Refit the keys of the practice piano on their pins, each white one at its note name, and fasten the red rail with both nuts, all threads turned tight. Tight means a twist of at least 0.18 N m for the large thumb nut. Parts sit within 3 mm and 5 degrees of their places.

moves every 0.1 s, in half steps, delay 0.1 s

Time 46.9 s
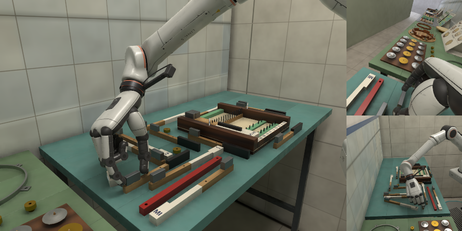C519 R474577378525594476431500428025t521534677i522598678m509562605r486558594l470555584e560467387

Rt500505500i500495500
Rt500501500i500498500
Rt500504499i500494499m500500499r500500499l500500499
Rt500505498i500493498m500499495r500500496l501500496
Rt500507498i500492498
Rm500500495r500500496l501501496
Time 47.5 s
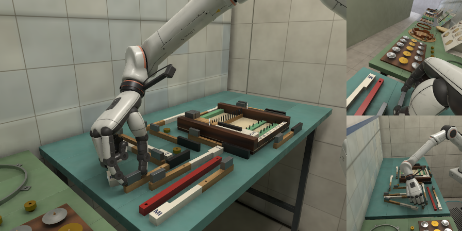C519 R474577378525594476431500428020t521537677i521594678m509562603r486558592l470556583e560467387

Rm500500495r500500496l501501496
R502498499t501507499r499500496
R502488499m500500496r499501496l500501497
R501474502
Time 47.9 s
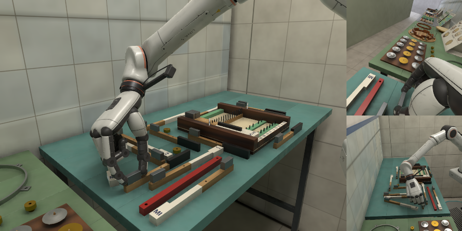C519 R474577378525594476431500428020t521536676i521593678m510561597r486557587l470557578e560467387

R502450512500504500500i501494499m499501497r500501497l500501498
R507426528500512500500
R514414554500526500500m500501499r500502498
R522420581502538499500
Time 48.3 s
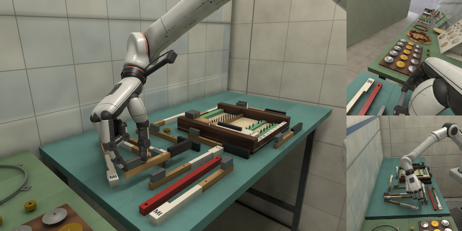C519 R474569380524594476429500429020t521537677i521594678m509562593r486558584l469558575e564462387

R530444600501546497500
R535468613501550497500
R540488617501550497500
R544498617501550497500
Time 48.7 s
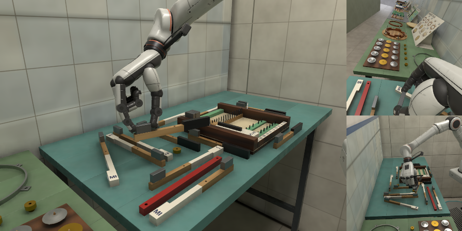C519 R480553402515594469409501458020t521537677i521594678m509563593r486560582l470558575e578452390

R550502619501550497500
R555502620504552498500
R560502620504552498500
R563502618503550496500
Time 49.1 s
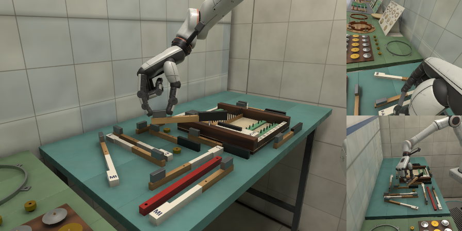C519 R488553424505593465400502491020t521537677i521594678m509563593r486560582l470558575e588447394

R568504618503550496500
R572502618503550496500
R577504615503550496500
R580504611503550496500
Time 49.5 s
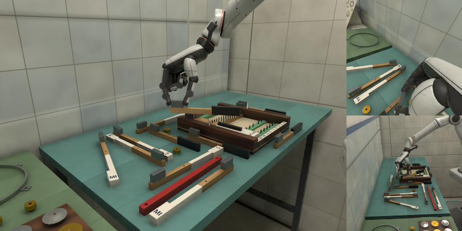C519 R504553453491593465406504534020t521537677i521594678m509563593r486560582l470558575e598445397

R578510599503546496500
R569516583503540496500
R547532556504528498500
R526542531504516498500
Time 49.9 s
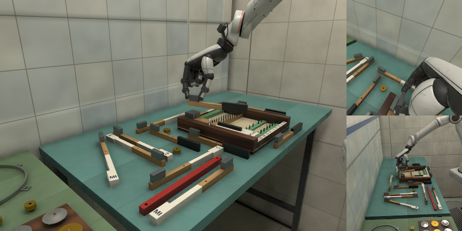C519 R518554473482593469421505562020t521537677i521594678m510563593r486560582l470558575e604444399

R510538510
R503524501
R499510498
hold
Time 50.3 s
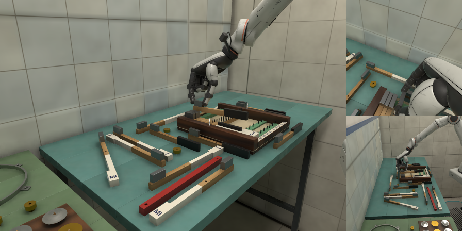C519 R523561480479594472428505570020t521537677i521594678m510563593r486560582l470558575e604445402

hold
hold
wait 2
R499502498
hold
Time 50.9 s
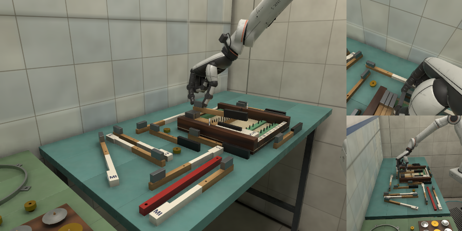C519 R523561480479594473428505570020t521537677i521594678m509563593r486560582l470558575e604445402

hold
hold
R497504495
R493506492
R494506494
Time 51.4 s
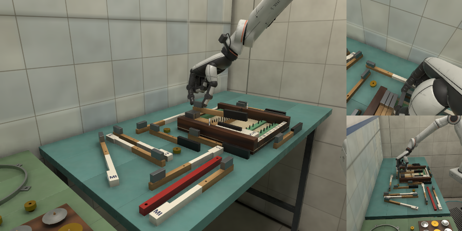C519 R523562479479594473428505570020t521537677i521594678m509563593r486560582l470558575e604445402

R498506496
R502510499
R502514499
R500514500499500503500
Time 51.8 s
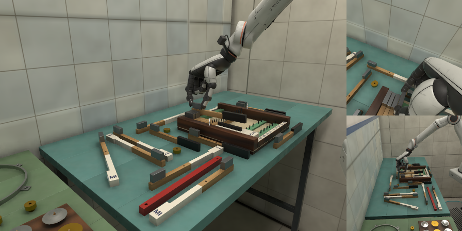C519 R522563478480594473428505569020t521537677i521594678m509563593r486560582l470558575e603445402

R500512500
R502508499500500500500
hold
hold
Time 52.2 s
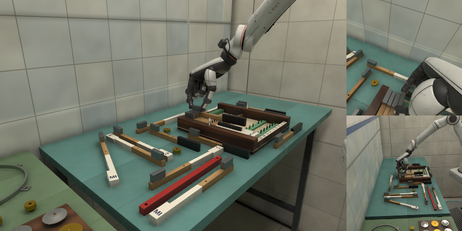C519 R522565479479594472428504569020t521537677i521594678m509563593r486560582l470558575e603446403

hold
R502508499
R502514499502500499500
R502518499
R502516499
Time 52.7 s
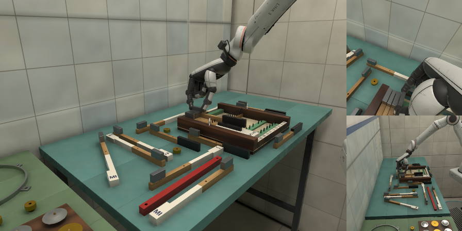C519 R522566479479594472428504569020t521537677i521594678m509563593r486560582l470558575e602447403

R502514499501500502500
R504510498505502504500
R504504498505502504500t500506499i501493498
R503502496502500504500
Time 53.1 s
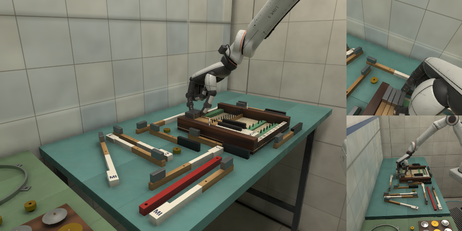C519 R522570479478594474428502570020t521537677i521594678m509563593r486560582l470558575e602447404

R501502497
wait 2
Rt500503499i500496499
R500500500t500501500i500500501
Rt500499500i500501500
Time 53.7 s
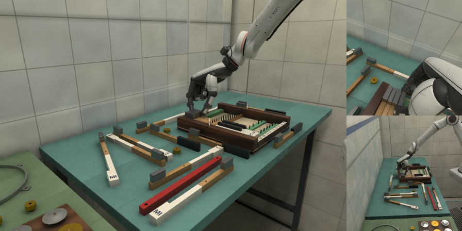C519 R522570478476594475428500570020t521537677i521594678m509563593r486560582l470558575e602447404

Rt500498500i500502500
R501500497t500498500i500502499
Rt500497500i500503500
Rt500492500i500508500m500500503r500499503l500499502
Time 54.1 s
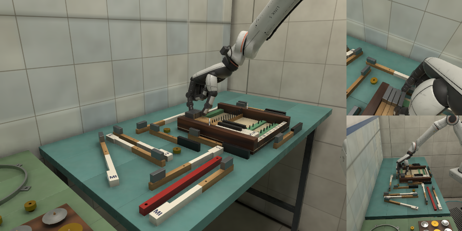C519 R522569478476594475428500570024t521535677i521596678m509563593r486560582l470558575e602447404

Rt500491500i500511500m499501505r500500505l500500504
Rt501498500i500504500m499500509r500499505l500499505
R497494499t501499500i500502500m500500508r500500505l500500504
R491480496500502500500t500495500i500505500m500499506
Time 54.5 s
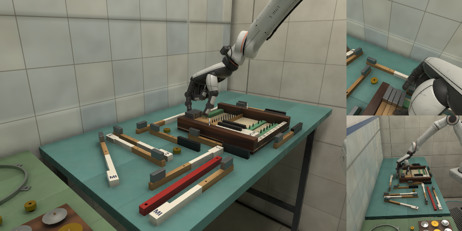C519 R522569478476594475428500570036t521527677i521606678m509563598r486559587l469557579e602447404

R469466485496504497500t500493500r500500503l500500502
R443458475493508495500i500505500m500499502r500500503l500500502
R419468465493510492500m500500501r500499502
R403484457492512490500m500500501r500499502l501499502
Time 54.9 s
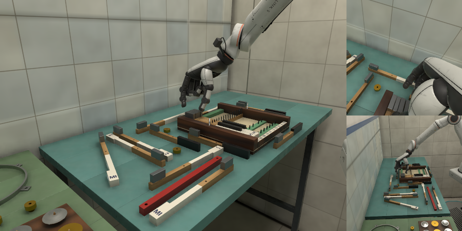C519 R515563475477593473431504572043t521522677i521611678m509562605r486559591l469557582e601445400

R395498451494514489500
R396502452497516490500r500499501
R398500451499514494500l501499501
R397500450503514496500
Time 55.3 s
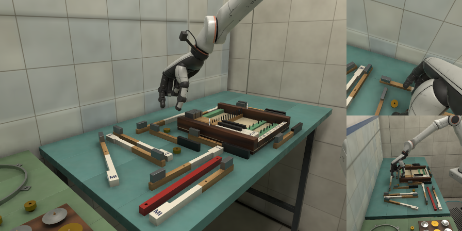C519 R494561465481594470439513578044t521521677i521612678m509562605r486558593l470556584e591447396

R399500449505516497500
R400500448507516501500
R400500448509514504500
R402502447510514506500
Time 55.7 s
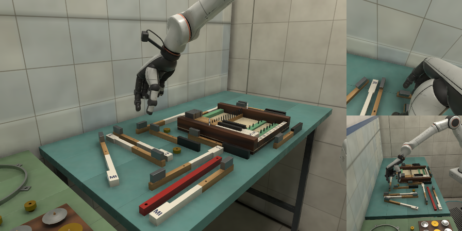C519 R471561455481595475449512585044t521521677i521612678m509562605r486557594l470555585e580451392

R405508448509514509500
R406520447509514513500
R421534457507512512500
R444546469506510511500
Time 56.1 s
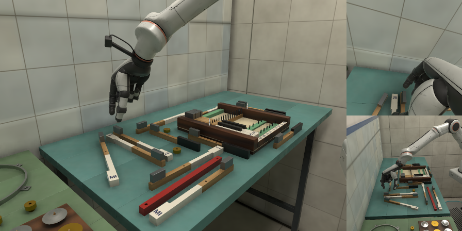C519 R449562444474595483457504590044t521521677i521612678m509562605r486557594l470555585e569458387

R470542482
R489530492
R501514502499502503500
hold
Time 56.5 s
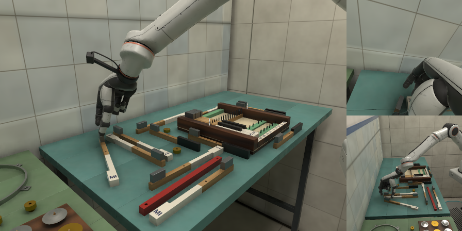C519 R440570439469594487461500592044t521521677i521612678m509562605r486557594l470555585e562464385

R503502501
hold
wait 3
R504500503
hold
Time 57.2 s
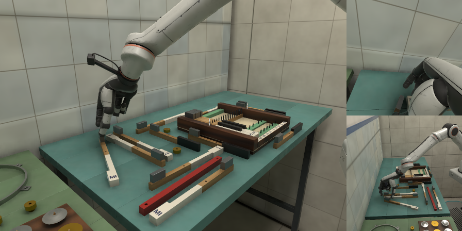C519 R440571439468594487462500592044t521521677i521612678m509562605r486557594l470555585e562464386

hold
R502502499t500501500i500499500
R502508499t500506500i500495500
R502516499
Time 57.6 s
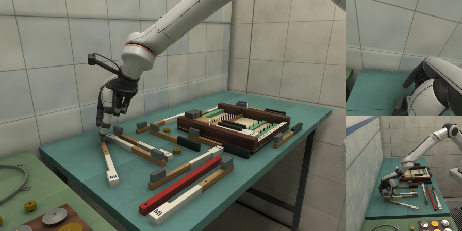C519 R440571440468594487462500592044t521521677i521612678m509562605r486557594l470555585e562464386

R502526499t500505500i500495500
R502530499501500502500t500504500i500495500
R502524499t500504500i500495500
R502514499t500504500i500495500
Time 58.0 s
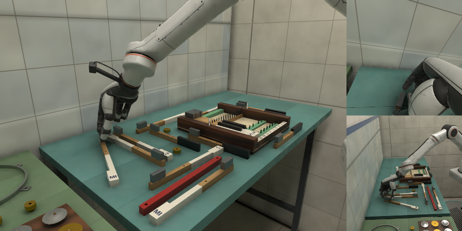C519 R440576440468594487462500592035t521528677i522605678m509562605r486557594l470555585e561466386

Rt500505500i500495500
Rt500504500i500495500
Rt500504500i500495500
Rt500504500i499495500
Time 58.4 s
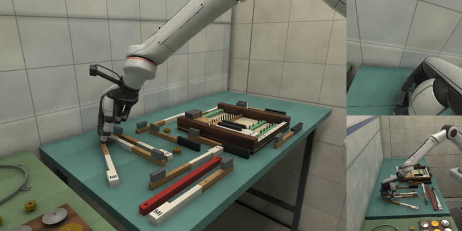C519 R440577440468594487462500592026t521533677i522600678m509562605r486557594l470555585e560466386

Rt500504500i499494500
Rt500505500i500494500
Rt500501500i500498500
Rt500504499i500495499m500500499r500500499l500501499
Rt501506498i501493498m500499495r500500496l500500496
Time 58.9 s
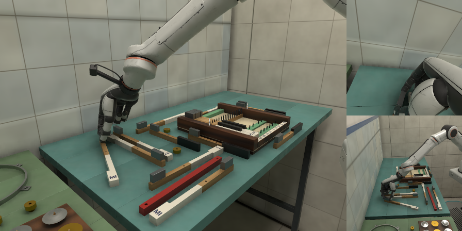C519 R440577440468594487462500592021t521536677i521595679m509562605r486557594l470555585e560466386

Rt501508498i501491498l501500496
Ri501492498m500500495r500500496l501501496
R500490500t500507499m500500495r500500496l501501496
R503476501r500500496
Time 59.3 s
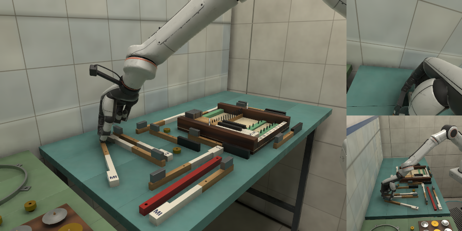C519 R440577440468594487462500592019t522537676i522594678m509561600r486557590l470556580e560466386

R510450506499500498500m500500496r500501496l500501497
R523428512498498496500
R543414524496494493500i500494499m500501497r499501497l500501498
R566418537494490489500
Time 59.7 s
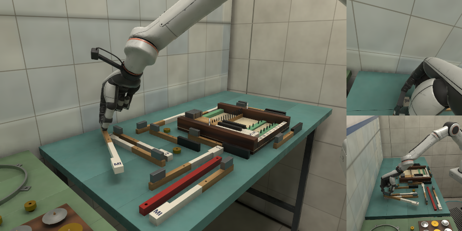C519 R442567441469594487461500592020t521536677i522593678m509561595r487558585l470557576e564462386

R582440546491486489500t501508499m500501498r499502498
R593462552490486490500
R598482553488486491500
R601494554487486493500
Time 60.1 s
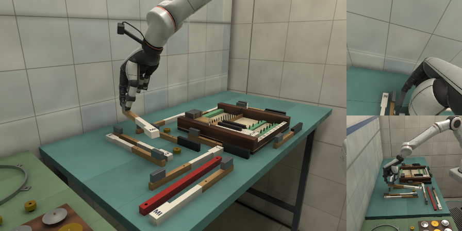C519 R462553451478595479453508588020t521537677i521594678m509563593r486559583l469558575e576452388

R600502552489486497500
R600502552492486498500
R600500552494486501500
R599500551495486503500
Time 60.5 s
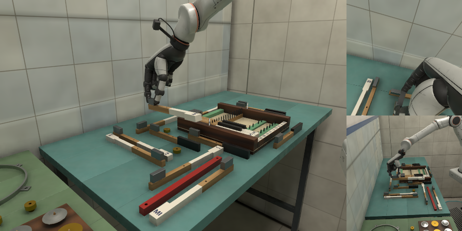C519 R484553462482594471444515582020t521537677i521594678m509563593r486559583l469558575e587448393

R601502550497486504500
R602502549501486506500
R600502545504488507500
R598504544504488507500
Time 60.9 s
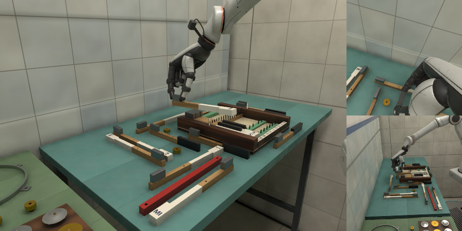C519 R503553472481593469436512576020t521537677i521594678m509563593r486559583l469558575e597445397

R588510540506488506500
R576518534506488503500
R550530520505492502500
R526540511
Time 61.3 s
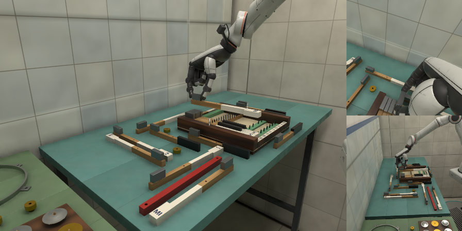C519 R522555480479594472429505571020t521537677i521594678m509563593r486559583l469558575e604444400

R509536504
R503522501
hold
hold
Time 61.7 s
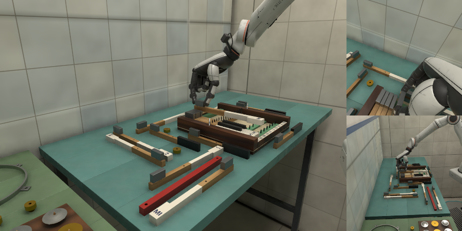C519 R525562482479594472429505570020t521537677i521594678m509563592r486559583l469558575e604446403

hold
hold
hold
R501502497
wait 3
R496502497500498500500
R495502496
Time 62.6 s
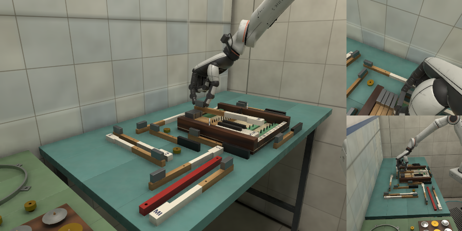C519 R525562482479594473429505570020t521537677i521594678m509563592r486559583l469558575e604446403

R497504495
R501506497
R500510500
R500514500
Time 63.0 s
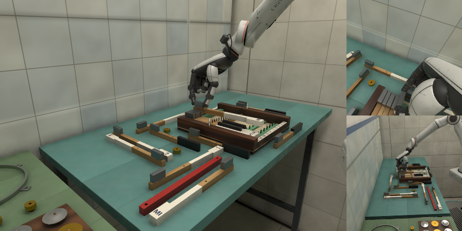C519 R524562481479594472428505569020t521537677i521594678m509563592r486559583l469558575e604446403

R502514499
R502512499
hold
R499504498
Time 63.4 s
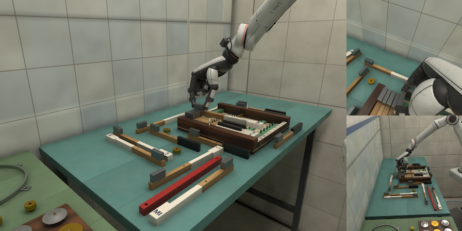C519 R524565481480594472428505569020t521537677i521594678m509563592r486559583l469558575e603447404

hold
hold
R502500499
hold
R502506499498500501500
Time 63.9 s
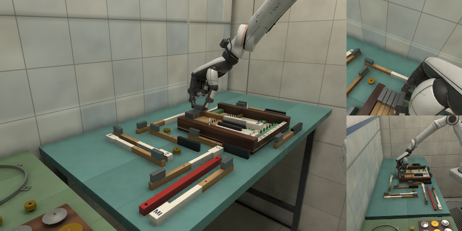C519 R524565481479594472428505569020t521537677i521594678m509563592r486559583l469558575e603447404

R502512499
R503518501
R502518499
R502514499501500502500
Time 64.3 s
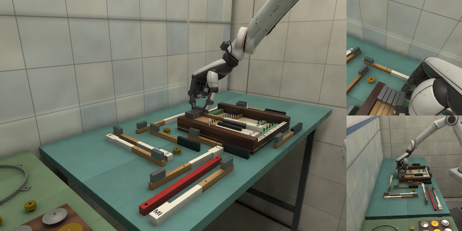C519 R525567481479594472428505569020t521537677i521594678m509563592r486559583l469558575e603448405

R504508498504500503500
R504504498505500504500
R503502496
R501502497501502502500
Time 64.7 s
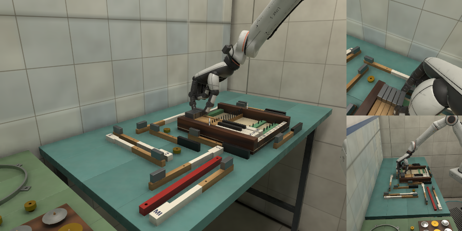C519 R525569481477594474428502569020t521537677i521594678m509563592r486559583l469558575e603448406

hold
hold
hold
R502500499500498500500t501504499i500496499
Rt500501500i500499500
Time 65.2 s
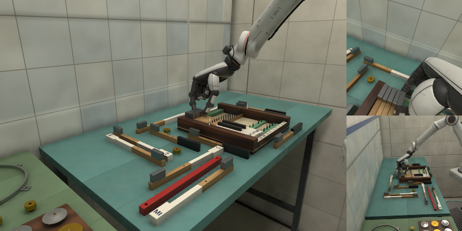C519 R525569481476594474428501570020t521537677i521594678m509563592r486559583l469558575e603447405

R502500499t500499500i500501500
Rt500498500i500502500
Rt500498500i500502500
Rt500497500i500503500
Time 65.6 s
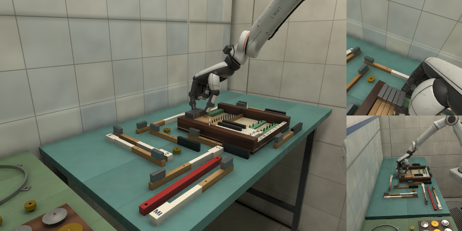C519 R525569481476594474428501569023t521535677i521596679m509563592r486559583l469558575e603447405

Rt500493500i500507500m500500503r500499503l500499502
Rt500489499i500511499m500499507r500497505l501497504
Rt500492499m500500506r500496505l501497505
Rm499500508r500498505l501498504
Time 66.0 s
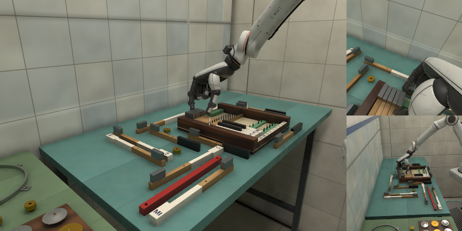C519 R525569481477594474428501569033t521528677i521603678m509562596r486558585l469556577e603447405

Rm499500506
R496494497t501497500i501504500m500500505r500500503l501500502
R491484496i500503500r500501502l501500502
R472472490r500501502
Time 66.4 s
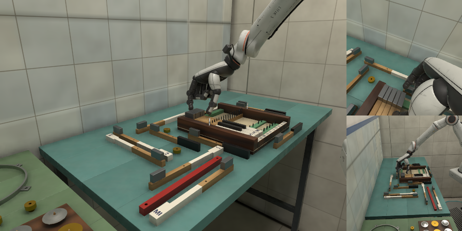C519 R524568481476594474428501569042t521523676i521610678m509562605r486556591l470554582e603447405

R448462481r500501502l500501502
R422464470r500501502
R403480465503500501500
R390496462
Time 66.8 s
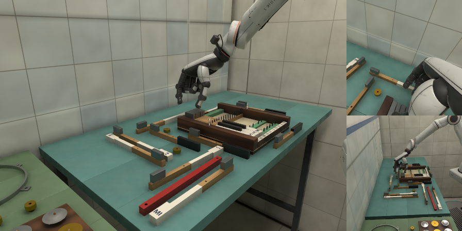C519 R511561476477594474428501569044t522521676i521611678m509562605r486557593l470555584e601446401

R388502459
R388502459
R388502459
R388500459
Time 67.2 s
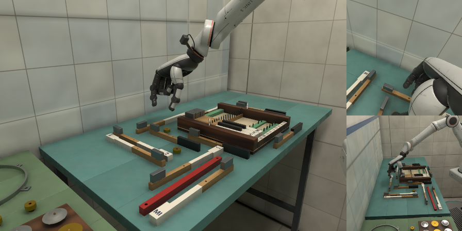C519 R487561468477594474428501569044t522521676i521611678m509562605r486557594l470555584e590449400

R386502460
R390510462504502503500
R397522463
R415534470
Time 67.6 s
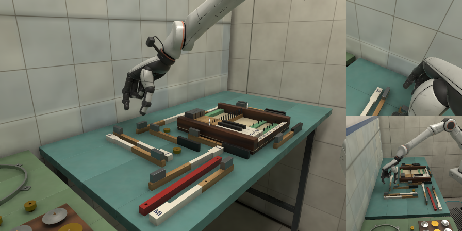C519 R462562459477594475428501569044t522521676i521611678m509562605r486557594l470555584e578456399

R439544477
R464540485
R486524496
R498512501
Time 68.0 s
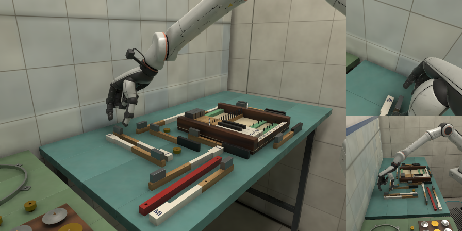C519 R450570455477594476428500569044t522521676i521611678m509562605r486557594l470555584e569465399

hold
hold
hold
hold
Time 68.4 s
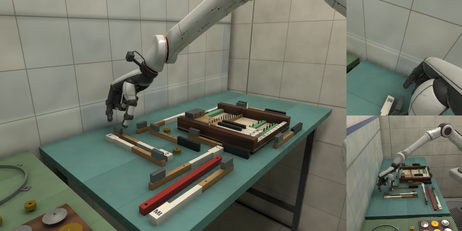C519 R450571455476594476428500570044t522521676i521611678m509562605r486557594l470555584e568465399

hold
hold
R503500501
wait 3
R502508499t500506500i500495500
